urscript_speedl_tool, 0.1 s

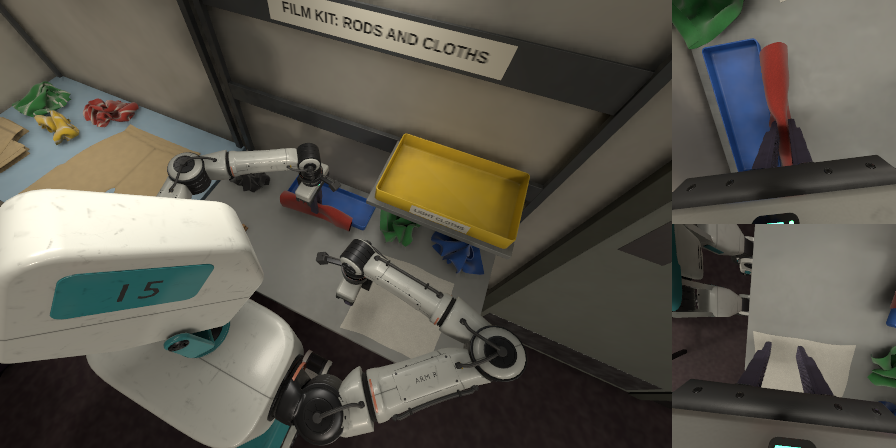R 42 860 259, 0 100 0, 44 0 90, 46. L -74 875 564, 2 100 4, -44 4 -90, 17. Base. Camera 973, -1 87 49, 100 1 0

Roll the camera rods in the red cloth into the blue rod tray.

speedl(in_tool([0.000, 0.000, 0.000, 0.00, 0.00, 0.00]), a=5) # right
rq_move(163) # right
speedl(in_tool([0.003, -0.078, 0.005, 0.06, -0.04, 0.00]), a=5) # left
rq_move(237) # left
set_base([0.000, 0.000, 0.00])
